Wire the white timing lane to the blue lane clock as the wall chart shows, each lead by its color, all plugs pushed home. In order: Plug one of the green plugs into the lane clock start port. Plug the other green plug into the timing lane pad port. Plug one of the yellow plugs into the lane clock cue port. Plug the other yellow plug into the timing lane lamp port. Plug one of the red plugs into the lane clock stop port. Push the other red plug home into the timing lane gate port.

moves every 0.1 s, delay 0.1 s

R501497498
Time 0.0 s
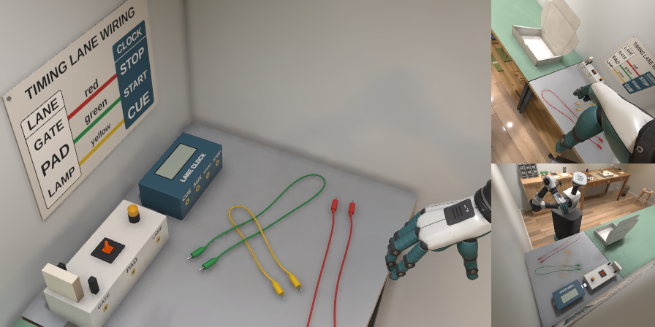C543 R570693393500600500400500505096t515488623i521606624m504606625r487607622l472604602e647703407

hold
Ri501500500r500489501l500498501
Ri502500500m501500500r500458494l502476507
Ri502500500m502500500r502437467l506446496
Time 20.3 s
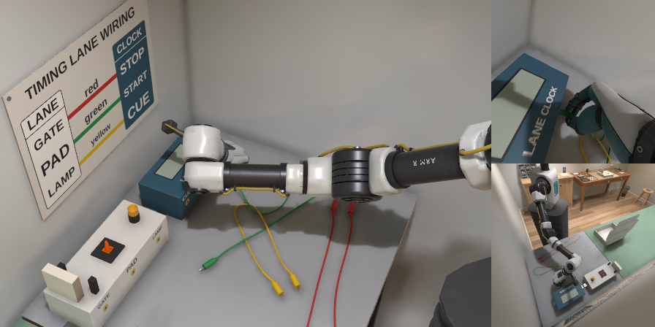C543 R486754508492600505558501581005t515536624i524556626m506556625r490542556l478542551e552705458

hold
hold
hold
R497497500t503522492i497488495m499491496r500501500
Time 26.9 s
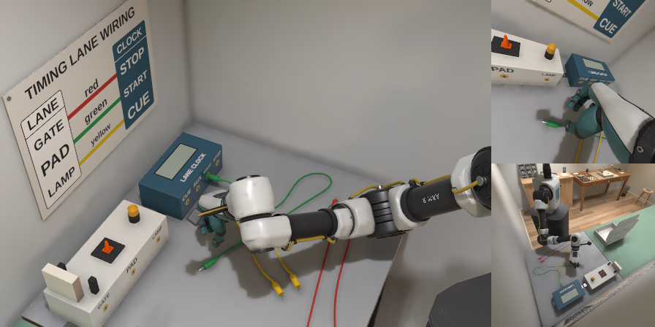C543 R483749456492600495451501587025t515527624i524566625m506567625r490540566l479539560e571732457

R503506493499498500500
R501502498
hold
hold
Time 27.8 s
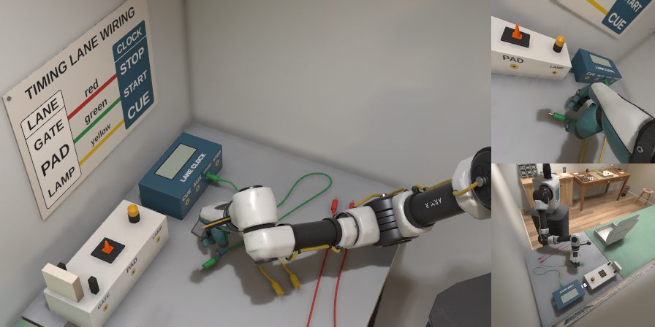C543 R483753455492599494449502586025t515527624i524566625m506567625r490540566l479539560e573734456

R499517498
R500515499500499501500
R500512499
R501509499t500504500i500495500m500495500
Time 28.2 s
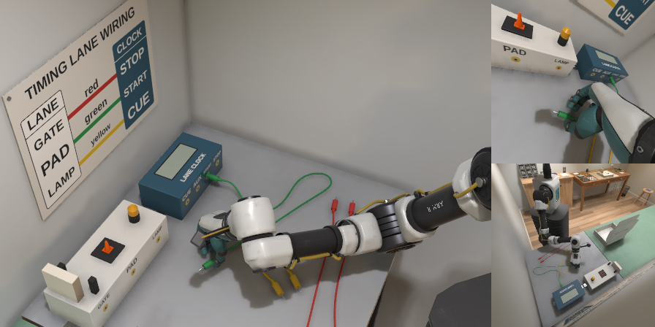C543 R482759454492599493448501585025t515527624i524566625m506567625r490540566l479539560e574736453

R501505499
R501502499t500504500i500495500m500495500
Rt500504500i500495500m500495500
Ri500495500
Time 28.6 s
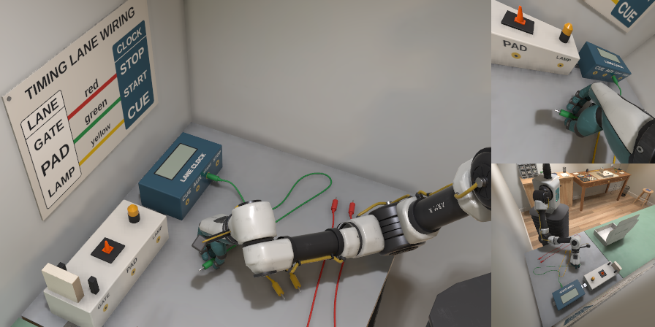C543 R482762454491599493448501585015t515531624i524561625m506561625r490540566l479539560e576736453

Rt500504500i500494500m500496500
Rt500504500i500494500m500496500
Rt500499500i500499499m500496500
Rt500503499i499497499m500499500
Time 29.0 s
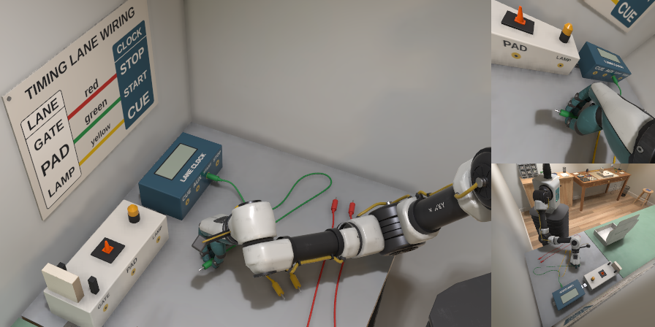C543 R482761454491599493448501585008t515533625i524556626m506557625r490540566l479539560e576736453

Rt501511497i498494498m500497499r500500498l500501498
Rt502519494i498491497m500495497r500500497l501500497
Rt502520493i498490496m500493496l501500497
Ri498489496m500492496r500500497l501501497
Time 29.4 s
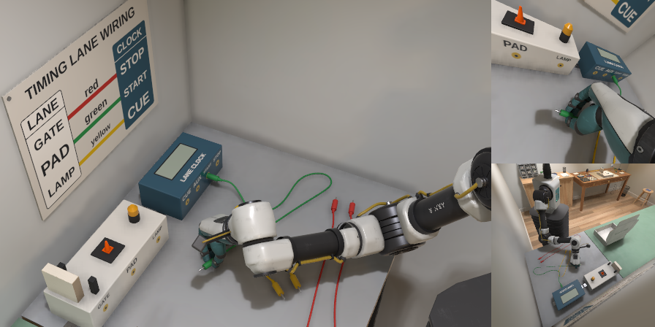C543 R482762454491599493448501585006t515535624i524555626m506556625r490540564l479539557e576736453

Rr500500497l501500497
R500496499499501500500r500500497l500500498
R500491498499502500500r500500497l500500498
R495483495495508500500
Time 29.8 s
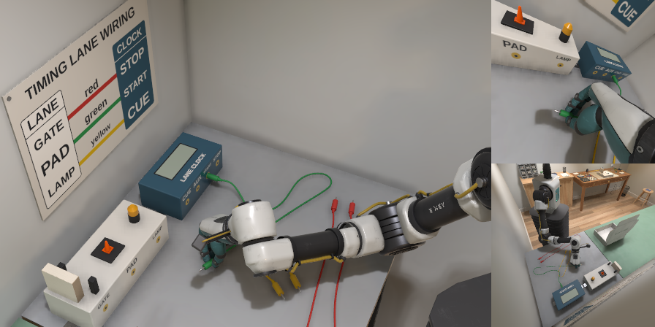C543 R482761454491599492449502586006t515535624i524555626m507556625r491540560l479539554e575736453

R488476490489517500500i497489496r500501497l500501498
R481477485483525501500
R477483482481529502500
R475491482481531502500t502519493r499501499l500501499
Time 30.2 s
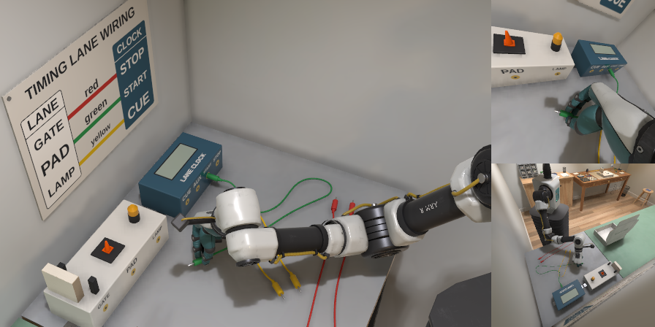C543 R477754450488597480470516594006t514535624i524555626m507556625r491541557l479540552e567734449

R473495483481532502500
R472499483482532501500
R471501483482532501500r500502499
R472503484484532498500
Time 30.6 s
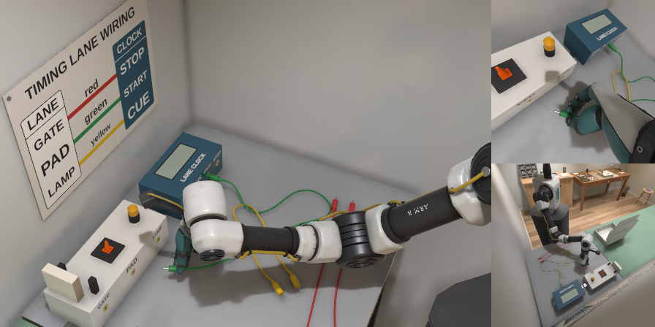C543 R464753442472588463515542589005t514535624i524555626m507556625r490542556l478541551e550728437

R474502486487530495500
R479501489490525492500
R486499493493517491500
R493498498496510492500
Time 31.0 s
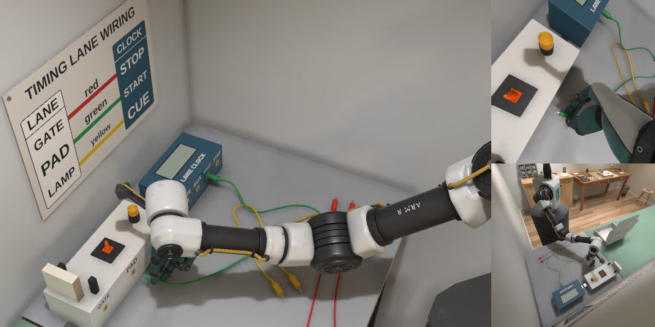C543 R455754437467586461547551572005t514535624i524555626m507556625r490543556l478541551e538718429

hold
R501498500500502498500
hold
hold
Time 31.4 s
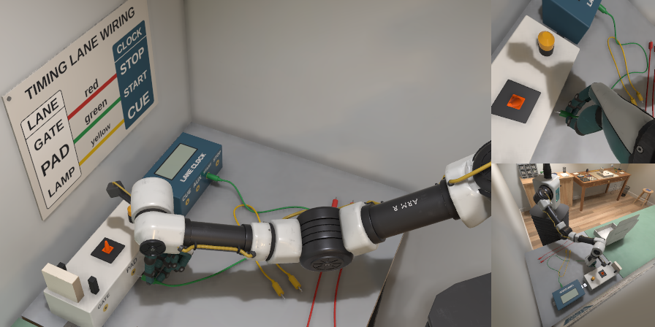C543 R454754437469587461552550569005t514535624i524555626m507556625r490543556l478541551e535715428

hold
R499497500499502499500
R498497502498504498500
R497497503
R497498503
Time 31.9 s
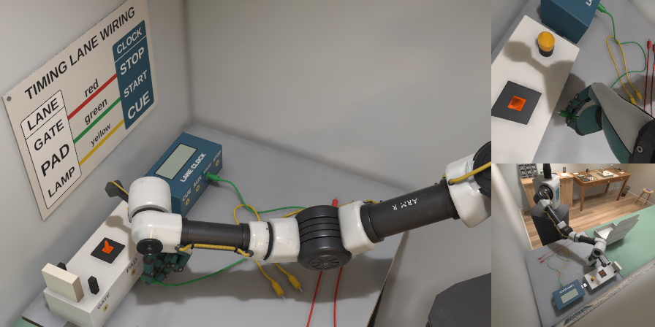C543 R453754438469587461555550567005t514535624i524555626m507556625r490543556l478541551e533712427

R497498502
R496497502
R496497502
R497498502500501500500
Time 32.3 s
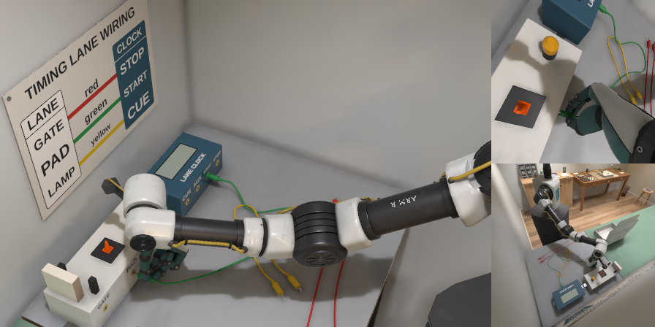C543 R452754439469587460556550566005t514535624i524555626m507556625r490543556l478541551e532710427

R498498501
hold
R499498500
hold
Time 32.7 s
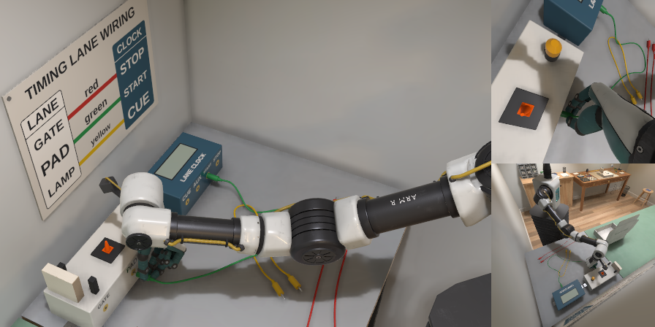C543 R451754439470587461556550566005t513535624i524555626m507556625r490543556l478541551e531708427

hold
hold
R497496500t504522492i498487495m499490495
R495496501
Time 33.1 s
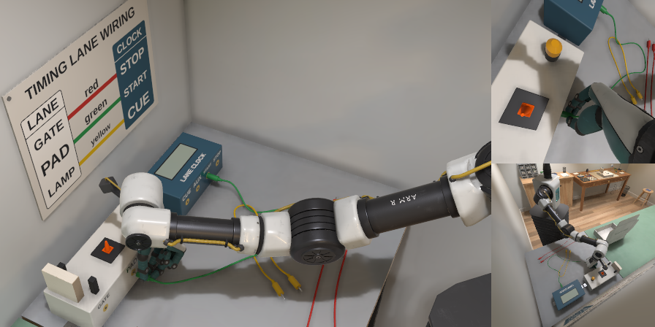C543 R451754439470587461557550566005t513536624i524555626m507556625r490543556l478541551e530708427

R494496501t504523491i497487495
R494496501m498489495
R493496502
R492496502
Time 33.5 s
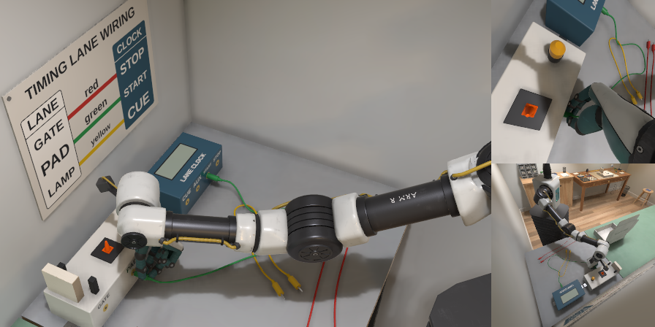C543 R449754440470587460557549566005t512536624i525555626m506557625r490543556l478541551e529705426

R493496502
R492496502
hold
R495496501
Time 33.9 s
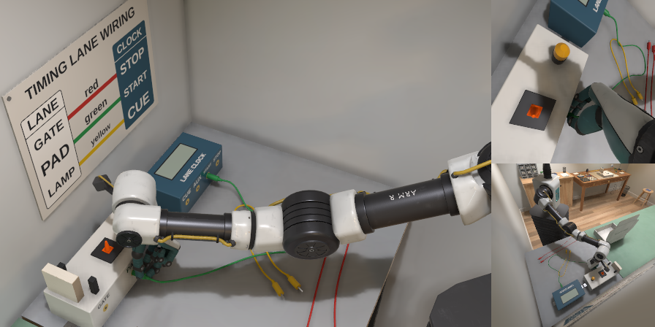C543 R448754440471587460557549566004t511537624i524555626m505557625r490543556l478541551e527702425

hold
hold
R498497500t505516495i497489496m500491496
R501498499t502506499i499496499m500497499
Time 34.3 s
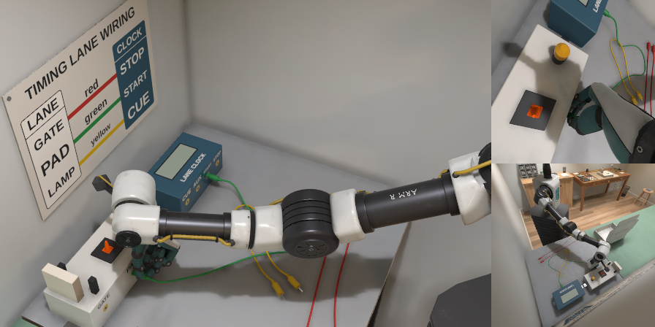C543 R448754440471587460557549566004t511537623i524555626m505557625r490543556l478541551e527701425

R503498498t500499500i500501500m500501500
R503498498t500497500i500503500m500503500
Rt500496499i500506500m500505500
Rt502490500i500511499m500510500r500498504l500500503
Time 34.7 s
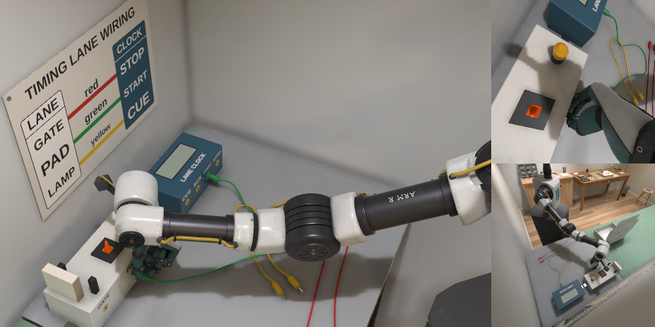C543 R448754440469587461557550566010t511534624i524558627m505559626r490543556l478541551e528704426

Rt503493501i499510499m501507500l500499503
Ri499505499r500498507l501498506
Rm501500500r500500504
Rt501501500i500499500r500500504l500500503
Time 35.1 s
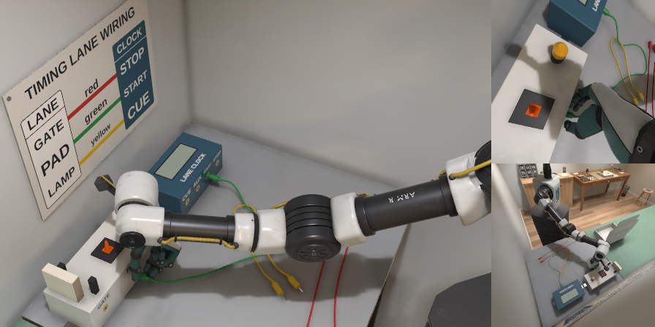C543 R448754440469587461556550566026t514526625i523567625m506567626r490541562l479540556e529705426

Rl500500502
Rr500500502
hold
R503498499r500499501l500500501
Rr500499501
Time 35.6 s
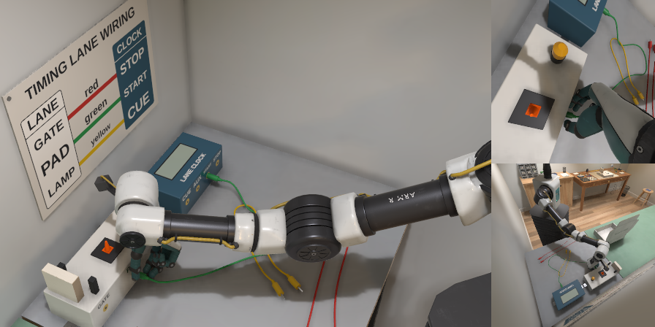C543 R448754440469587461556550566025t515527625i524566625m506567626r490541565l479539559e529705426

hold
hold
R503495499500499501500
R504492498500497502500
R507487496500490506500
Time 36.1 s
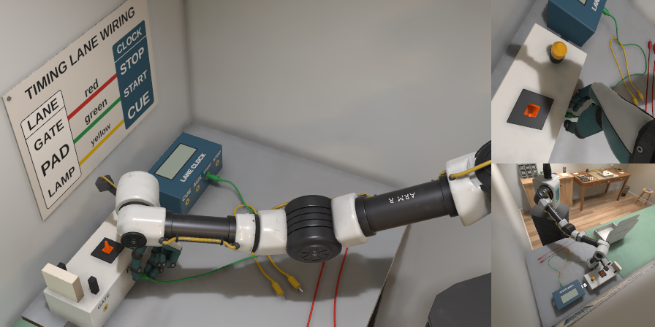C543 R449753440469586460556550566025t515527625i524566625m506567626r490540566l478539560e530707427

R510485494501483510500
R514484491501475512500
R516485488501469512500
R518487486501465511500
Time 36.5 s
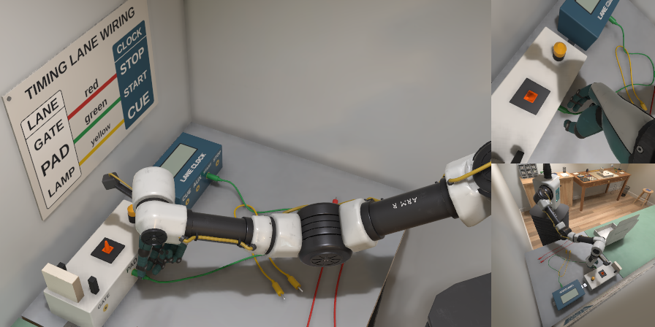C543 R453748437469583454531555577025t515527625i524566625m506567626r490540566l478539560e539718433

R518488485502464510500
R518490484503463508500
R518490484504463507500
R518492484505463507500
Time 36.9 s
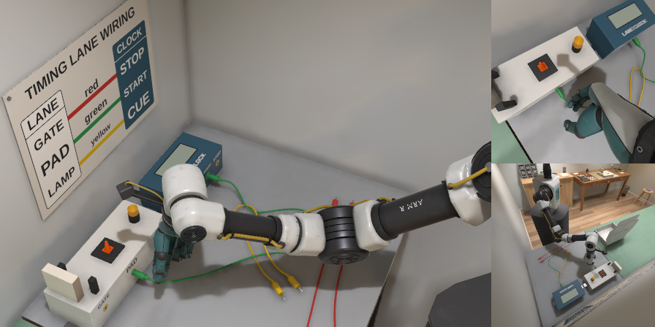C543 R459745432481581445490554584025t515527625i524566625m506567626r490540566l478539560e546724438

R518492483506463507500
R518493483507464507500
R518493483507464507500
R518495483507464507500
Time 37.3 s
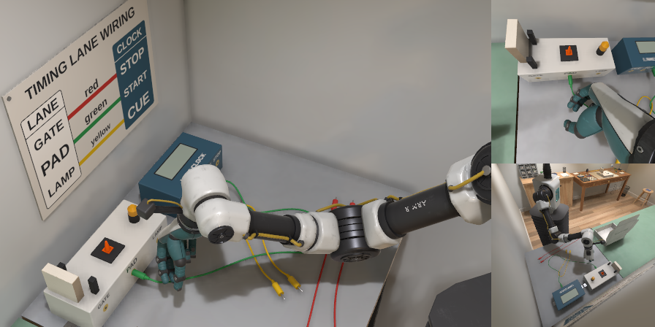C543 R466742426500585447447545572025t515527625i524566625m506567626r490540566l478539560e552728442

R518496483507464508500
R518496482508464509500
R519497481508464509500
R519497481508465509500
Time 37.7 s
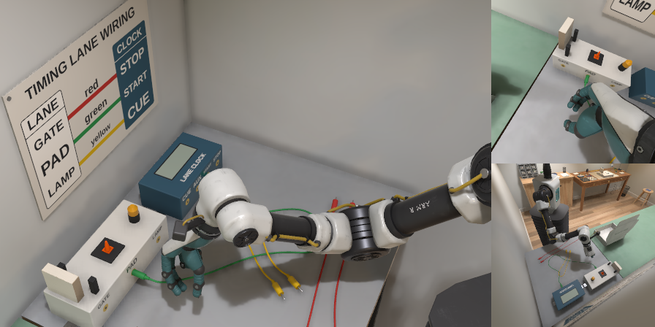C543 R473742420514591460415531542025t515527625i524566625m506567626r490540566l478539560e557731445

R520498480508465510500
R521498480508465511500
R522499479507466511500
R523500479506468511500
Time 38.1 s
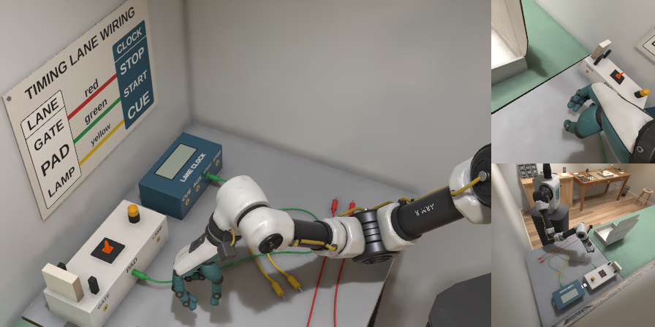C543 R482741413515597479401515495025t515527625i524566625m506567626r490540566l478539560e564735445

R523501479505471510500
R518501483504480507500
R512500488502488504500
R506499494
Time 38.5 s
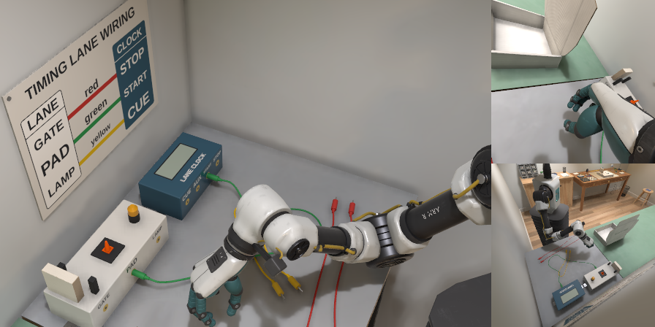C543 R489742407509599490407505465025t515527625i524566625m506567626r490540566l478539560e569737445

hold
hold
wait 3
R501499498
hold
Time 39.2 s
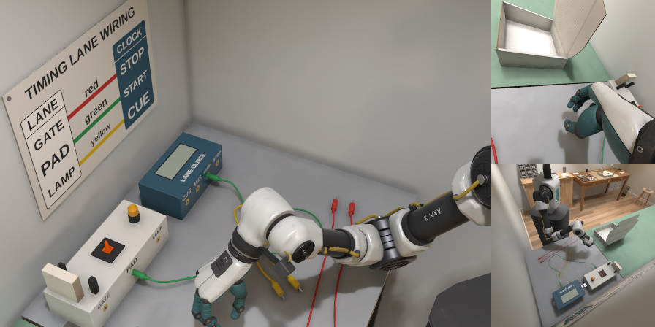C543 R490742406508599490408504461025t515527625i524566625m506567626r490540566l478539560e570738444

hold
hold
B500500499
B497497490
B492492473
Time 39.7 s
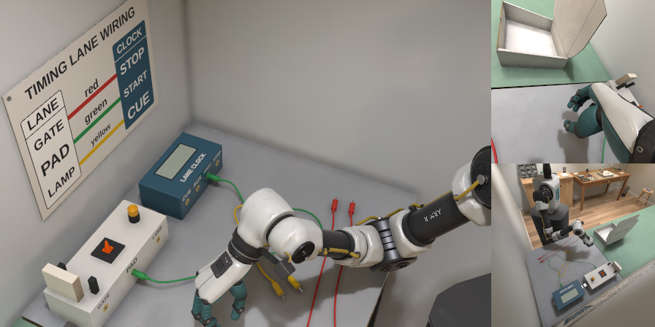C543 R490743406509599490408504461025t515527625i524566625m506567626r490540566l478539560e570738444

R501498501 B487487455
B484483442
B482481436
R501498499500500501500 B483482439
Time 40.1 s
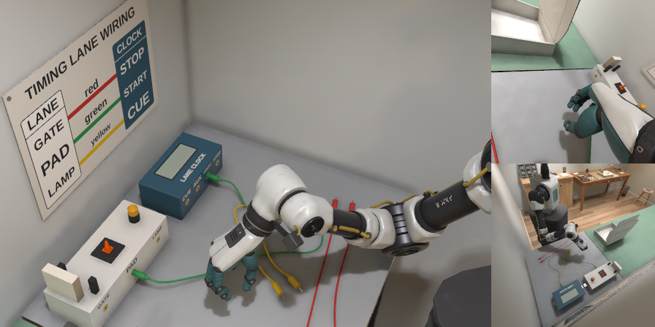C543 R497743426507599489404504472025t515527625i524566625m506567626r490540566l478539560e581738456

B485486448
R500498496 B490490464
B496496484
hold
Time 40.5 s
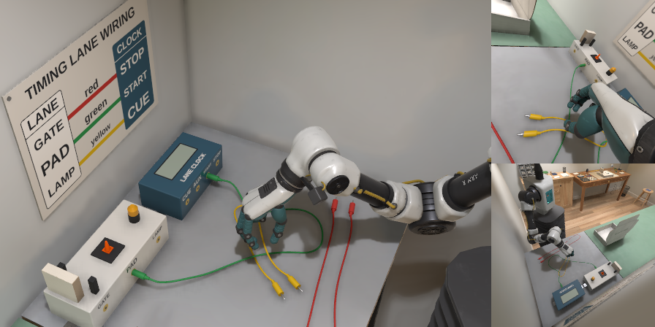C543 R510742452505599488401503486025t515527625i524566625m506567626r490540566l478539560e597738468

hold
hold
hold
hold
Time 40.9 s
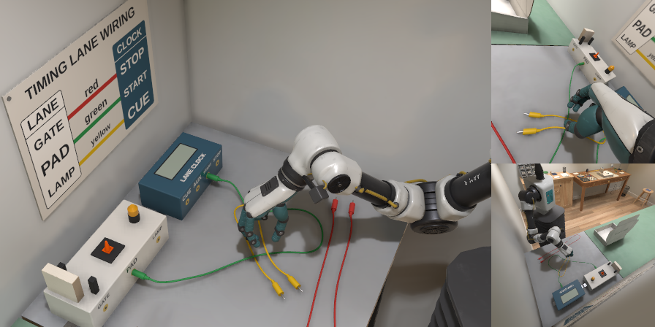C543 R510743453505599489401503487025t515527625i524566625m506567626r490540566l478539560e598738469

hold
hold
hold
R502499494500499500500
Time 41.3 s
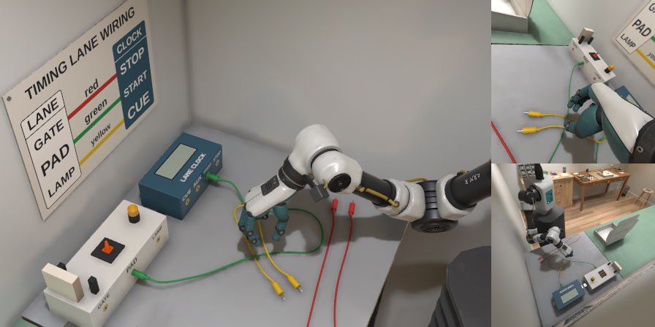C543 R510743453505599488401503487025t515527625i524566625m506567626r490540566l478539560e598738469

R504500488500497500500
R508506477501492501500
R510512468501487502500
R510516468501486502500
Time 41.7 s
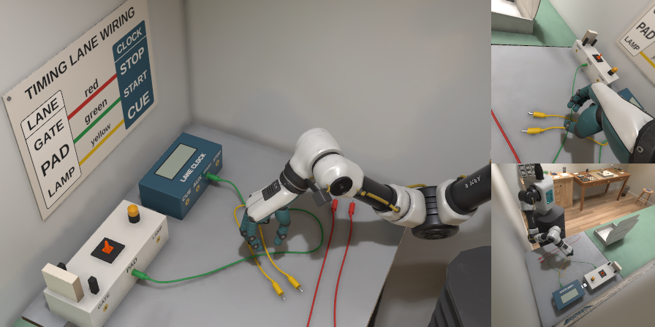C543 R511744449505599489402503482025t515527625i524566625m506567626r490540566l478539560e598740464

R508515475501489501500
R505512486501493500500
R502507493500497500500
R501502498
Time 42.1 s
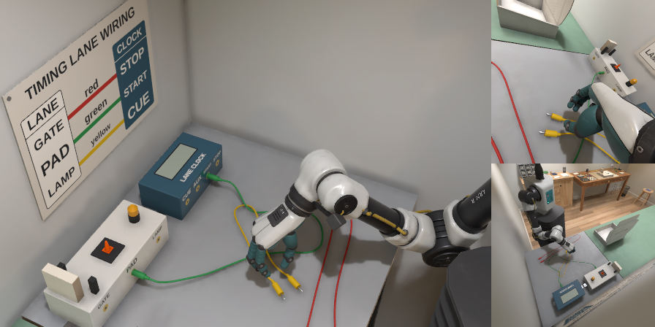C543 R514750439505599491406502467025t515527625i524566625m506567626r490540566l478539560e601744452

hold
hold
hold
R501502498
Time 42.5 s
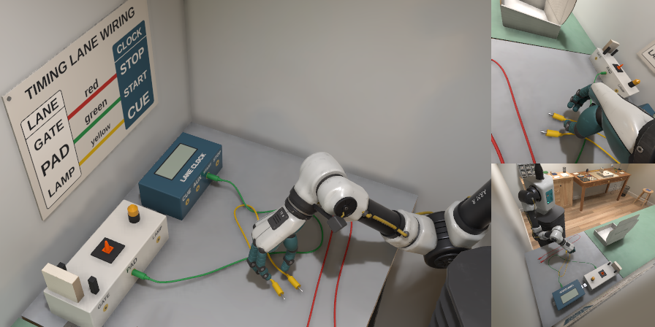C543 R514751439505599491406502467025t515527625i524566625m506567626r490540566l478539560e601745452

R501507497500501500500
R502513497
R502516497500501500500
R502517497501501500500
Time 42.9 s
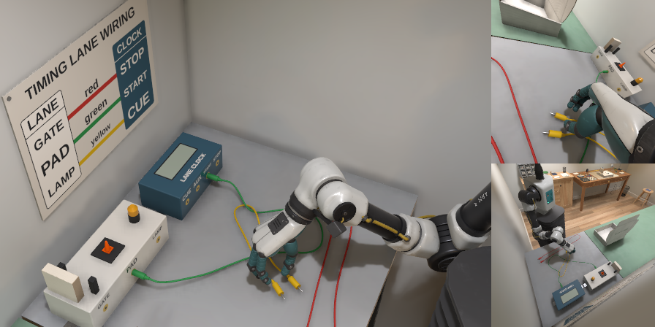C543 R515754439505599490405502468025t515527625i524566625m506567626r490540566l478539560e603745450

R501516497
R501513498
R501509499t500506500i500495500m500494500
R501504499
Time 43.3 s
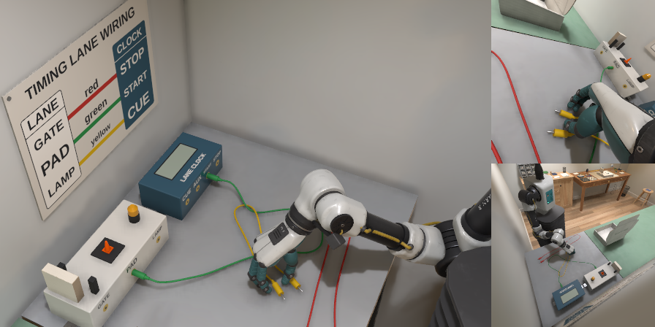C543 R515761438505599491405502469024t515527625i524566625m506567626r490540566l478539560e606746448

R501502499t500505500i500495500m500494500
Rt500505500i500494500m500494500
Rt500505500i500495500m500495500
Rt500505500i500494500m500495500
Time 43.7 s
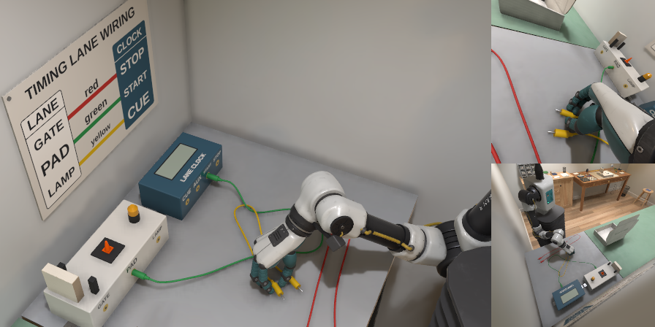C543 R515761438505600491405502469010t515534625i524559626m506559626r490540566l478539560e607747447

Rt500500499m500500499
Rt501509497i499496498m500496498r500500499l501500499
Rt502516494i498494497m499493497r500500497l501500497
Rt502521492i498492496m499491496
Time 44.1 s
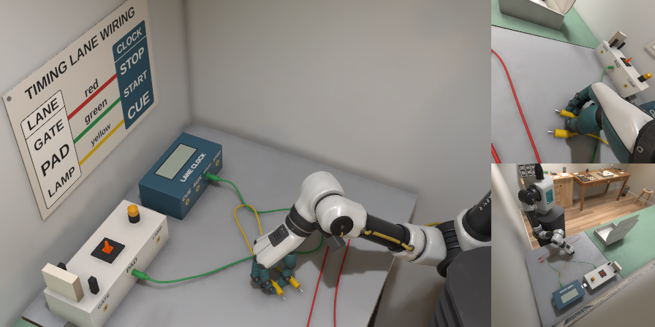C543 R515761438505599491405502469008t515535625i524557626m507558625r490540565l479539559e607747448

Rt502520493r500500497l500500497
Ri498490496r500500497l500500498
Rr500500497l501500498
Rr500500497l501501498
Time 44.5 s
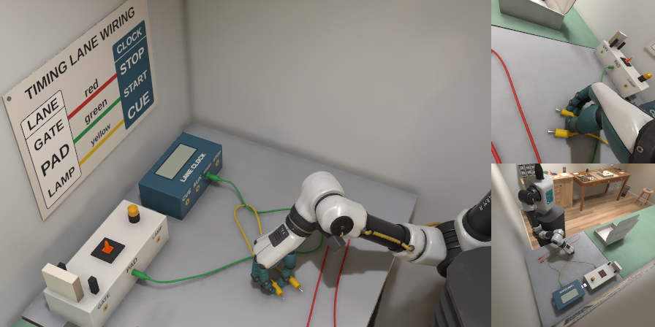C543 R515761438505599491405502469006t515537624i523557625m506557625r490540561l479539555e607747448

hold
R500497500500501500500t502518493r500501497l500500498
R500491500499503499500
R497481504498509497500l500500498
R494470510496518494500
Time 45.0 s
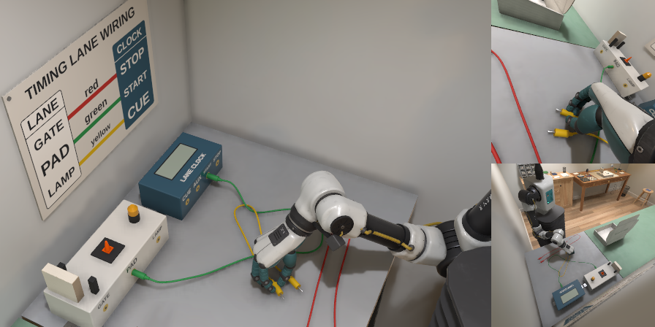C543 R515760438505599490404502471006t515537624i523557625m506557625r491540558l479540553e605746448

R490467517494527492500r499501499l500501499
R488473521492532490500
R487482523491534490500
R486487524491535490500r500502499l500501499
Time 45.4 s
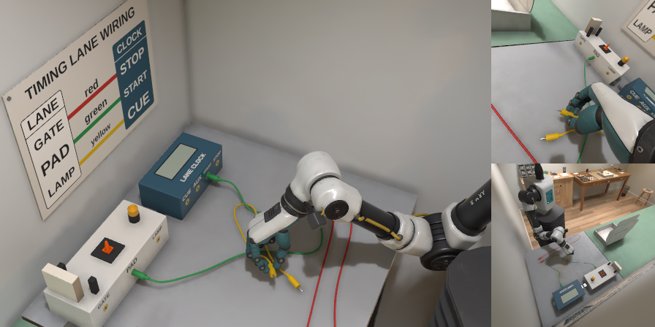C543 R512750444510598480401511500006t515537624i523557625m506557625r490541557l479541551e598744452

R486490524492536491500
R486493524492536492500
R486496525492536492500
R486497525491537493500
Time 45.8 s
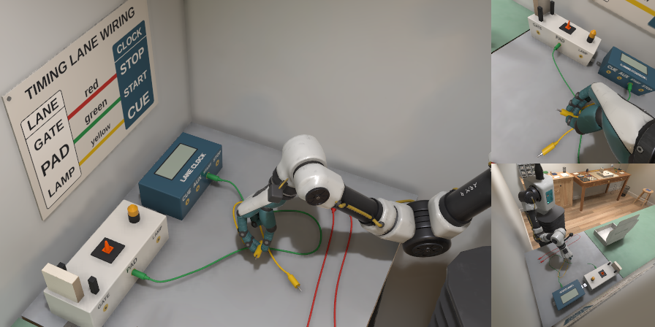C543 R506747452509593464413525543006t515537624i523557625m506557625r490543556l478542551e590740456

R485498525492537493500
R485500525492537494500
R484502526493537494500
R484503526493538494500
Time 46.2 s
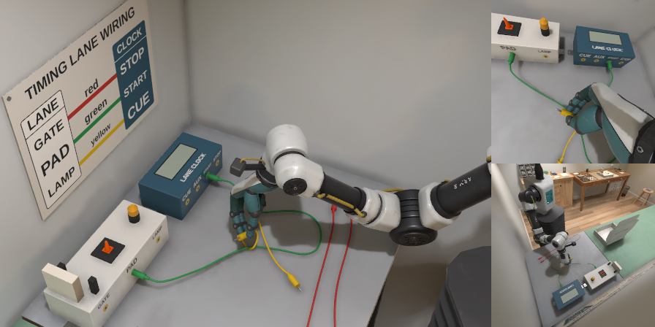C543 R499747462497587452446539574006t515537624i523557625m506557625r490543556l478542550e584736460

R483504525494538494500
R482505525494538494500
R481506525495537493500
R481507525496537492500
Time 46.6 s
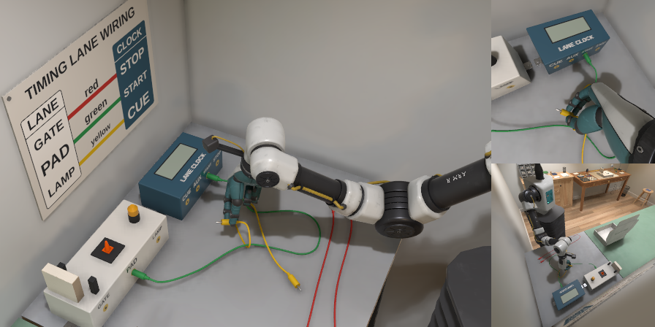C543 R491749472479584450491550586006t515537624i523557625m506557625r490543556l478542550e576731461

R480507524497535490500
R480507521497531489500
R483505516498523490500
R487504512498515492500
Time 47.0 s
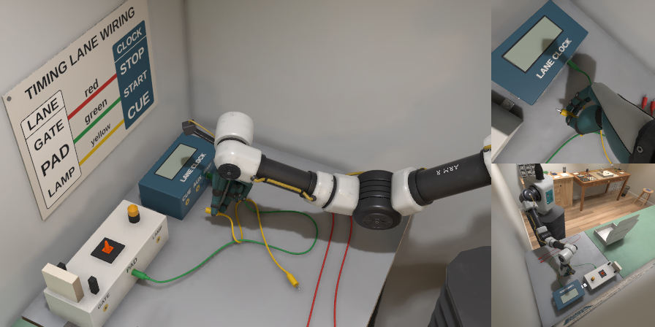C543 R483752482468585457537553577006t515537624i523557625m506557625r490543556l478542550e563721459

R492502507499508495500
R496500503500504498500
R499499500
R501499499t501517494
